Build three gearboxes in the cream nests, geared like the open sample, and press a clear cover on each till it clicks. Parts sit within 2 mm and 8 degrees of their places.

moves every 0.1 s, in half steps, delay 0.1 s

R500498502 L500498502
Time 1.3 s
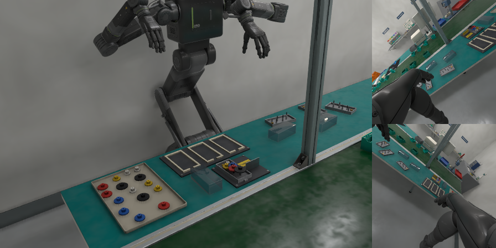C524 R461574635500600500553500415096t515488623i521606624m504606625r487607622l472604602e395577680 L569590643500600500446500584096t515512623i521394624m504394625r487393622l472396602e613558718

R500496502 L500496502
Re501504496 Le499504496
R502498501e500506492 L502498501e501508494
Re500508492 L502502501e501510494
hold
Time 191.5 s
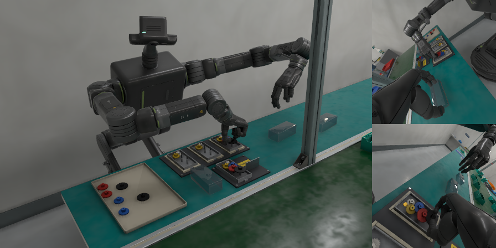C524 R535646538499600500578500562007t518531606i519562608m507544566r490542557l479539552e443604501 L588623574499600500573501568059t515490625i524416625m506416625r490460566l479461560e580597655

Rm500500506r500497504l500500503
R496494499r500498503l500501503
R496490499r500499503l500501503
R496480499t499501500m499500502r500500502
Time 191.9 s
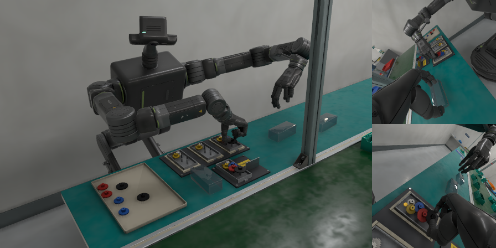C524 R535645538499600500578500562008t518531606i518563608m507544572r490539563l478539557e443604501 L588623574499600500573501568059t515490625i524416625m506416625r490460566l479461560e580597655

R483476490500502498500
R460478471500504500500r500501502
R435486454500504500500l501499501e435494477
R420492443500504500500e420498474
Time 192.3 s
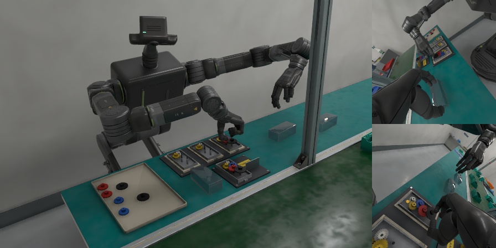C524 R529641534500600500579500561007t517531606i518563608m506544574r490540565l478540559e439603500 L588623574499600500573501568059t515490625i524416625m506416625r490460566l479461560e580597655

R413496439500506500500e410504477
R413500439502506500500e411512481
R412498437500506500500e410510487
R410500438500506502500e412510493
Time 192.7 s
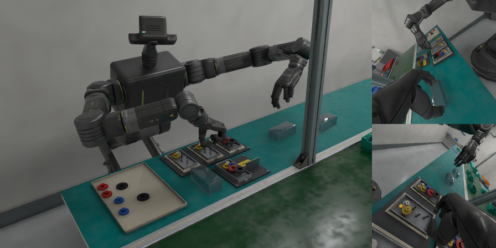C524 R512641521501600500582499558007t517532606i518563608m506544574r490540566l479539559e420603494 L588623574499600500573501568059t515490625i524416625m506416625r490460566l479461560e580597656

R410496438500506502500e413506499
R410498438500506500500e417508504
R412498437500504500500e419508507
R412498437500504500500e425506512
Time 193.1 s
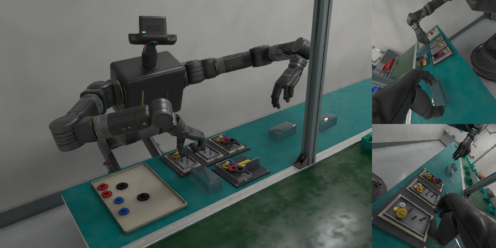C524 R494641507501600500584499554007t517532606i518563608m506544574r490540566l479539559e401605493 L588623574499600500573501568059t515490625i524416625m506416625r490460566l479461560e580597656

R412500437500506502500e428506516
R410498438500506502500e430504517
R412500437500506500500e438504517
R412500435500506500500e441504521
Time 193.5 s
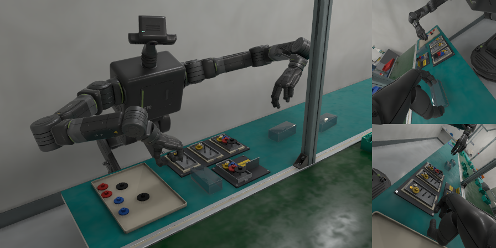C524 R476641494500600501586500551007t517532606i518563608m506544574r490540566l479539559e385606496 L588623574499600500573501568059t515490625i524416625m506416625r490460566l479461560e580597656

R412496437498506500500
R411498440498506500500
R413500439500506502500
R415500439500506502500
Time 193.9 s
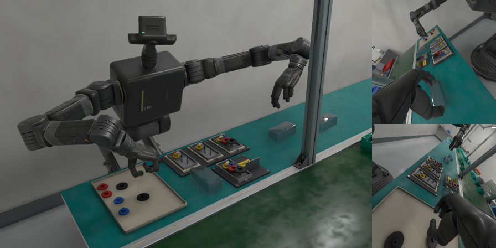C524 R458641480500600500588500547007t517532606i518563608m506544574r490540566l479539559e372607501 L588623574499600500573501568059t515490625i524416625m506416625r490460566l479461560e580597656

R423504445
R428512452500502500500e480498511
R445516462500502500500
R465514476
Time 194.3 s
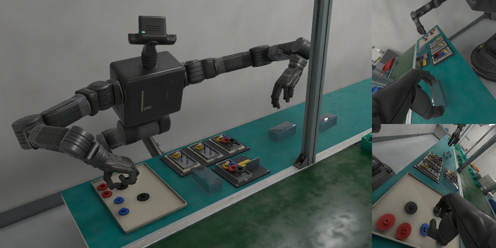C524 R442643469500600501590499544007t517532606i518563608m506544574r490540566l479539559e366607504 L588623574499600500573501568059t515490625i524416625m506416625r490460566l479461560e580597655

R481510488
R491504496
hold
hold
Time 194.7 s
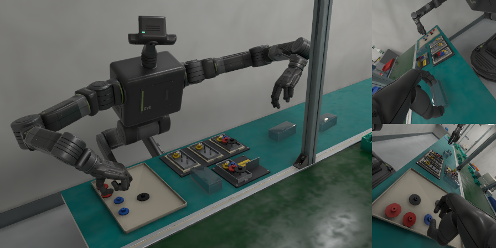C524 R439645466500600500590500544007t517532606i518563608m506544574r490540566l479539559e365608505 L588623574499600500573501568059t515490625i524416625m506416625r490460566l479461560e580597655

hold
R500508500
R501520498
R501530496
R499530496498500500500
R500524498
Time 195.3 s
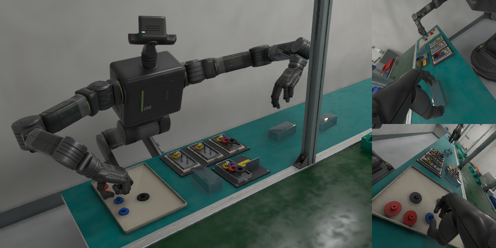C524 R439649465500600501590500544007t517532606i518563608m506544574r490540566l479539559e365609505 L588623574499600500573501568059t515490625i524416625m506416625r490460566l479461560e580597655

R498512500
R499504502
hold
hold
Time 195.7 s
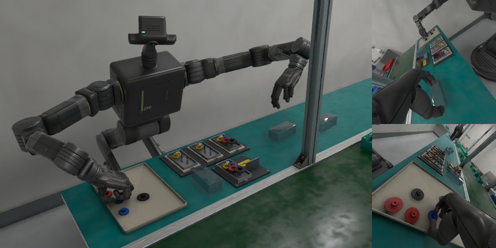C524 R439653465500600500590500544007t517532606i518563608m506544574r490540566l479539559e365610505 L588623574499600500573501568059t515490625i524416625m506416625r490460566l479461560e580597655

Rt500502500i500497500
Rt500504500i500495500
hold
Rt500503500i500495500
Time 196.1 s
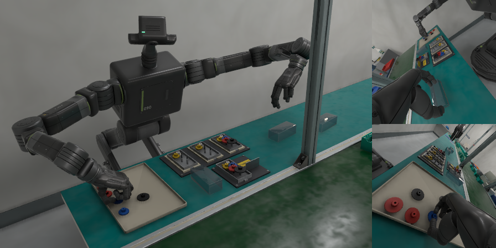C524 R439653465500600500590500544003t517534606i518560608m506544574r490540566l479539559e365610505 L588623574499600500573501568059t515490625i524416625m506416625r490460566l479461560e580597655

Rt500498500i500495500
Ri500499500
R500500500t501501499i500499499m500500499r500500499l500500499
Rt501505497i500498498m500500497r500500497l500500497
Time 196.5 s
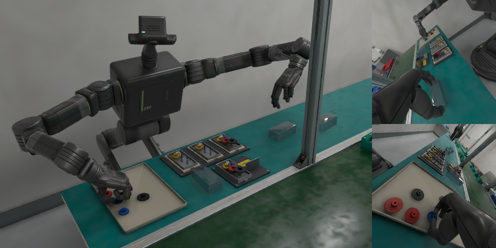C524 R439653465500600500590500544003t517532607i519557608m506544574r490540566l479539559e365610505 L588623574499600500573501568059t515490625i524416625m506416625r490460566l479461560e580597655

Ri501497498l501500497
R499492502i501496498m500500497r500500497
R501484504t500503499i501496499m500500497r500500497l501501498
R512472514500498500500m500500497l500500498
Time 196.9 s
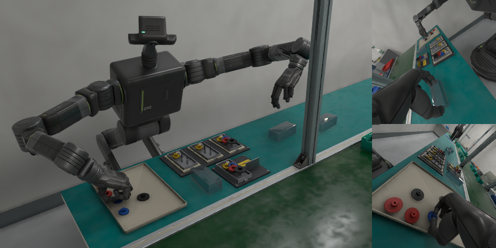C524 R439652465500600500590500544000t518535605i519556607m506544570r490540563l479539556e365610505 L588623574499600500573501568059t515490625i524416625m506416625r490460566l479461560e580597655

R528466528500496500500t500504499m500500497r500500497l500500498
R552474551500492500500i500495498m500500497r500500497l500500498
R571488569500490500500e518494489
R579496577500488500500m500500497r500501497l500501498
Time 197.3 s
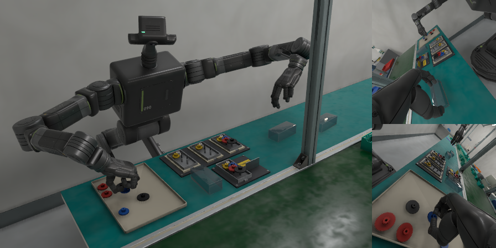C524 R447647472500600500588500547000t517535606i519556607m506544567r491540559l479540554e366609504 L588623574499600500573501568059t515490625i524416625m506416625r490460566l479461560e580597655

R579496577500490500500
R577494578502490500500m500500497l500501498
R577488578501488498500e546496478
R576476576500488498500m500501499r499501499l500501499
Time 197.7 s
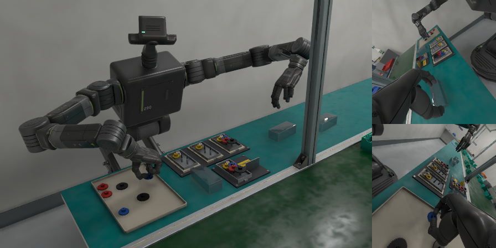C524 R463647489499600500584501554000t517535606i519556608m506544564r491541557l479541552e373609501 L588623574499600500573501568059t515490625i524416625m506416625r490460566l479461560e580597655

R576468574500490500500
R576470576500490500500
R574480574500488498500r500502499e571490480
R576490576501488498500e574490482
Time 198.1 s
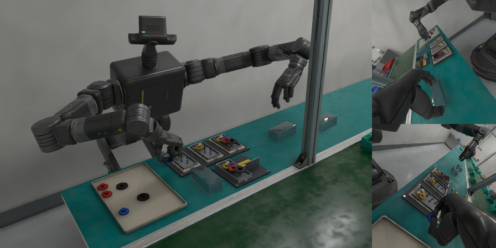C524 R480641505499600499579501561001t517535606i519556608m506545563r490542556l478542551e385607496 L588623574499600500573501568059t515490625i524416625m506416625r490460566l479461560e580597656

R577494578502490500500
R577498578500490500500
R579498577500488498500
R573502573500490498500e589494501
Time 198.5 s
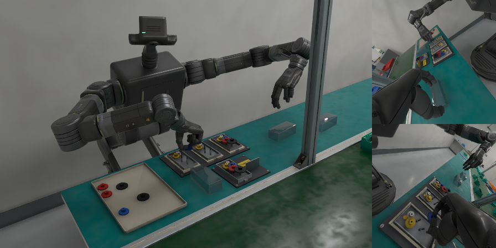C524 R496641521499600500574501567001t517535606i519556608m506545563r490543556l478542551e402605493 L588623574499600500573501568059t515490625i524416625m506416625r490460566l479461560e580597655

R566506568500492498500e581494505
R547508548e559498506
R528512528502498500500
R509508512
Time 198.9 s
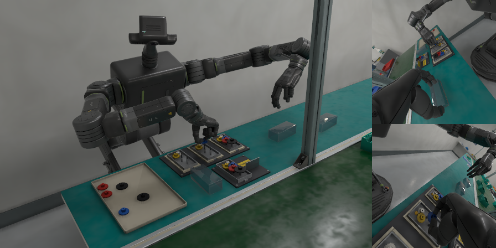C524 R509642533499600499571501571001t517535606i519556608m506545563r490543556l478542551e419604494 L588623574499600500573501568059t515490625i524416625m506416625r490460566l479461560e580597656

R501504504
R498500500500500498500
hold
hold
hold
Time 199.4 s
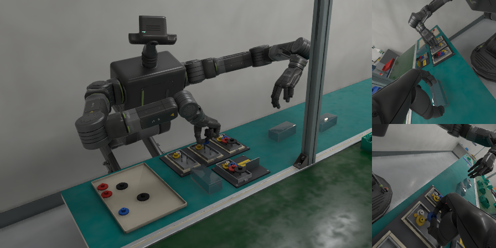C524 R510644534500600500570500571001t517535606i519556608m506545563r490543556l478542551e421605494 L588623574499600500573501568059t515490625i524416625m506416625r490460566l479461560e580597656

hold
R496498499
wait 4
R496500501
hold
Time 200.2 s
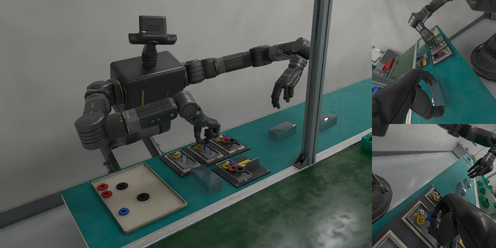C524 R509644534500600500570500571001t517535606i519556608m506545563r490543556l478542551e420605494 L588623574499600500573501568059t515490625i524416625m506416625r490460566l479461560e580597656

R498500500t501504499i501495497
hold
hold
R497498503
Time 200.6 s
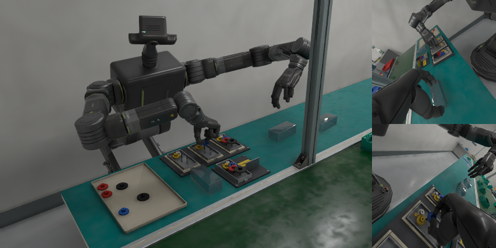C524 R509644534500600500570500571001t517535606i519556607m506545563r490543556l478542551e420605494 L588623574499600500573501568059t515490625i524416625m506416625r490460566l479461560e580597656

R495500503
R495506503
R496512501
R498518500
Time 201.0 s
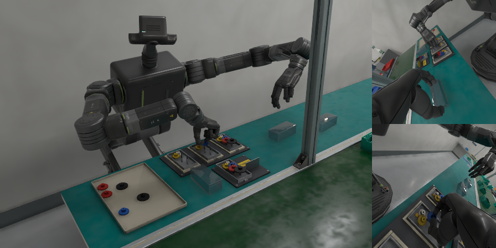C524 R509645535500600500570500571001t517535606i519556607m506545563r490543556l478542551e420606494 L588623574499600500573501568059t515490625i524416625m506416625r490460566l479461560e580597656

R498518500t501503499i501496498
R498510500t500501500i500499499
Rt500499500i500501500
Rt500499500
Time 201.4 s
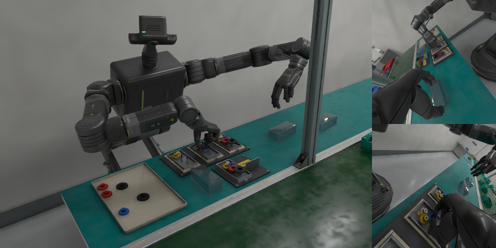C524 R509648535500600500570500571002t517534607i519556607m506545563r490543556l478542551e420608494 L588623574499600500573501568059t515490625i524416625m506416625r490460566l479461560e580597656

Rt500498500i500502500
Rt500497500i500503500
Rt500496501i499504500
Rt500498500i499504500m500499503r500499502l500499501
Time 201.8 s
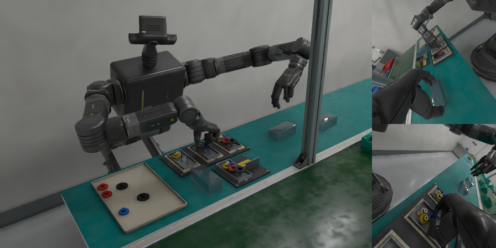C524 R509648535500600500570500571006t517531607i519559607m506545563r490543556l478542551e420608494 L588623574499600500573501568059t515490625i524416625m506416625r490460566l479461560e580597656

Rt500500499m500499506r500496503l501497503
R496496501t500501499i500502500m500498508r500499505l500498505
Rm500499507r500499504l500499503
R496494499t500501500m500500502r500502505l500500502
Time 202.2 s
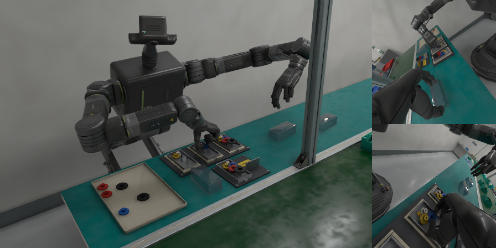C524 R509648535500600500570500571007t517531606i518562608m506543570r490541560l478539555e420608494 L588623574499600500573501568059t515490625i524416625m506416625r490460566l479461560e580597656

R498492499m500500502r500499505l501500502
R496484499m500500502
R491476496500502500500m500500502r500499503
R469470485500506500500m500501502l500500502
